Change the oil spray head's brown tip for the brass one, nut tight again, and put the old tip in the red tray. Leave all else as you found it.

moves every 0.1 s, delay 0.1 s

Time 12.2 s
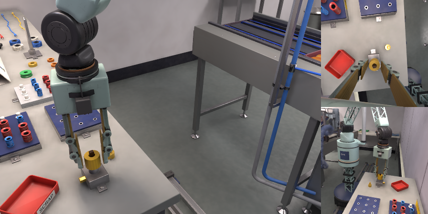C532 R455631394500600500599500516052e526454375

R500500500500541500500
R500501500500541500500
R500501500500540500500
R500500500500540500500
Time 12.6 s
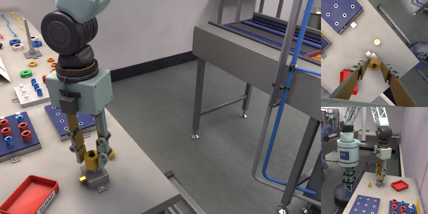C532 R455631394500600500589500455052e526454375

R500499500500541500500
R500500500500534500460
R500500500500515500460
R500500500500495500460
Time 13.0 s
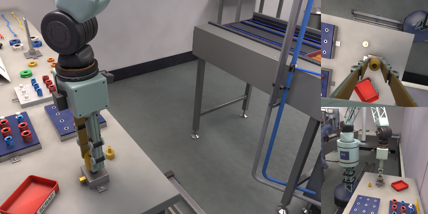C532 R455631394500600500557500418051e526454375

R500500500500476501460
R500500500500464501490
R500500500500460500490
R500499500501461500490
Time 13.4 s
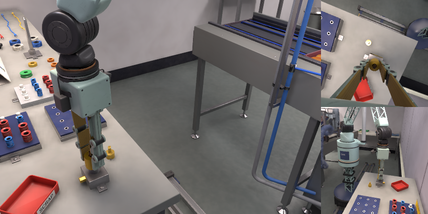C532 R455631394500600499578500437039e526454375

R500499500501461500500
R500499500500460500500
R500499500500460500500
R500499500500461500500
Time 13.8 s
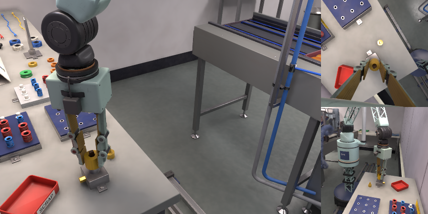C532 R455631394500600500600500500039e526454375

R500499500500461500500
R500499500500461500500
R500499500500461500500
R500499500500461500500
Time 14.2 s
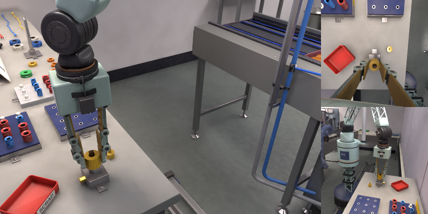C532 R455631394500600500583500556039e526454375

R500499500500460500500
R500499500500460500500
R500498500500461500500
R500498500500461500500
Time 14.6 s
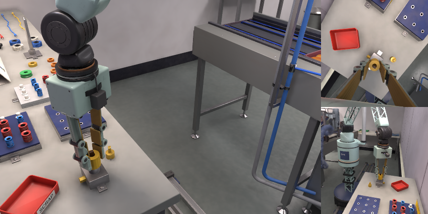C532 R455631394500600500536500593039e526454375

R500498500500461500500
R500498500500461500500
R500498500500460500500
R500498500500460500500
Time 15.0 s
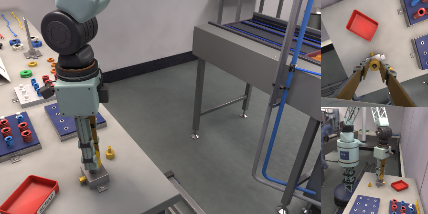C532 R455631394500600500484500599039e526454375

R500498500500461500500
R500498500500461500500
R500498500500461500500
R500498500500461500500
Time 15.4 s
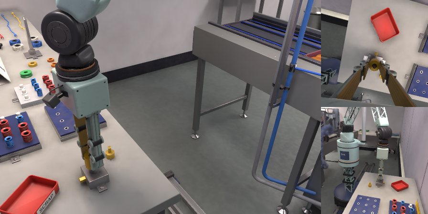C532 R455631394500600500425500566039e526454375

R500498500500461500500
R500497500500460500500
R500497500500461500500
R500497500500461500500
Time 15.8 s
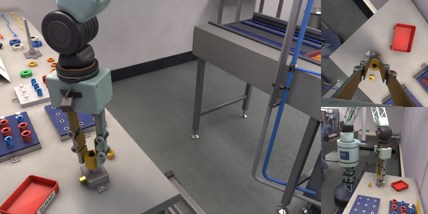C532 R455631394500600500402500520039e526453375

R500497500500461500500
R500497500500461500500
R500497500500460500500
R500497500500468500500
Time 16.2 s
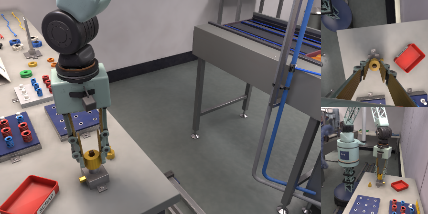C532 R455631394500600500411500454039e526453375

R500497500500484500500
hold
hold
R500497500500502500512
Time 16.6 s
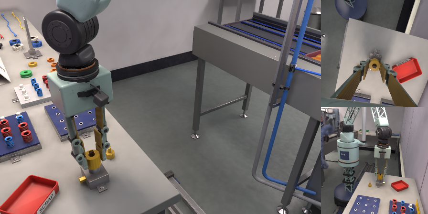C532 R455631394500600500423500436039e526453375

R500497500500506500500
R500498500500520500500
R501501500500534500500
R501502500500540500500
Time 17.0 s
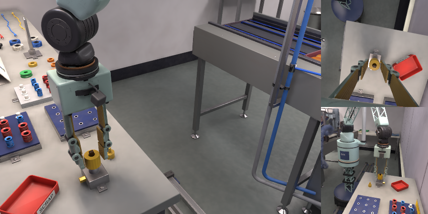C532 R455630394500600500415500447052e527453375

R500501500500541500500
R500501500500541500500
R500501500500541500500
R500500500500541500500
